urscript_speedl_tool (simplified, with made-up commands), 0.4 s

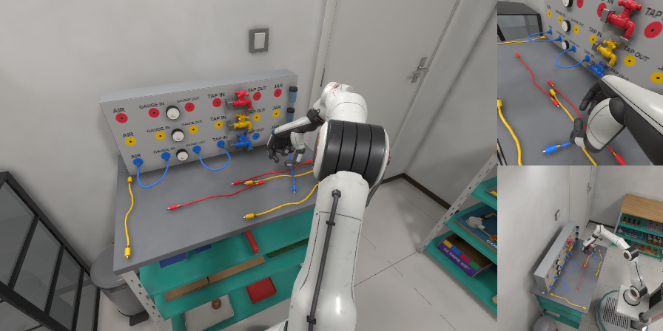R 122 534 674, -14 93 -35, -76 13 64, 11, tips 25 44 154, 25 89 157, 9 62 106, -14 57 94, -30 55 85. Base. Head -23 38. Camera 586, 0 62 78, 100 0 0

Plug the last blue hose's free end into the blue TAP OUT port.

speedl(in_tool([0.026, -0.065, 0.044, 0.08, 0.21, -0.72]), a=5)
rq_move(235)
set_thumb([0.000, 0.000, 0.000])
set_index([0.000, 0.000, 0.000])
set_middle([0.000, 0.000, 0.000])
set_ring([0.000, 0.000, 0.000])
set_little([0.000, 0.000, 0.000])
set_base([0.000, 0.000, 0.000])
set_head([0.00, 0.00])
